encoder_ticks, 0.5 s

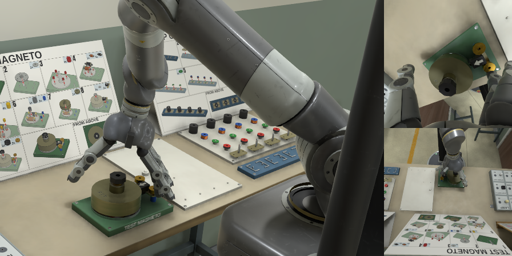R joints -47 50 -58 117 56 60 59, 562 40 62, 10 13 -99, -63 -76 -17, 152, tips 0 -93 176, 30 125 157, 0 103 172, -30 124 157. Torso joints 788. Camera -412 871 778, 62 -68 -40, -70 -71 11
1513,2620,1391,3378,2680,2730,2724,152,0,-93,176,30,125,157,0,103,172,-30,124,157,788

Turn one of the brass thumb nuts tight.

1539,2613,1374,3339,2635,2766,2713,152,0,-92,176,30,125,157,0,85,180,-30,124,158,788
